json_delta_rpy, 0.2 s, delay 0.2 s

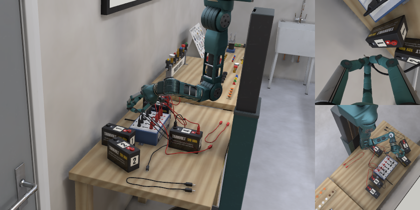R 402 154 204, 75 14 -65, -27 96 -11, 5, tips 0 -5 150, 12 7 151, -12 7 151. Base. Camera -135 1632 888, 25 -89 -39, -95 -29 6

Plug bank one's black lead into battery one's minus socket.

{"arm": {"position": {"x": 21.8, "y": 4.0, "z": 1.2}, "rotation": {"roll": 10.9, "pitch": 2.0, "yaw": -8.0}, "grip": 0.00, "middle": {"middle_x": -1.0, "middle_y": 0.0, "middle_z": 0.0}}}
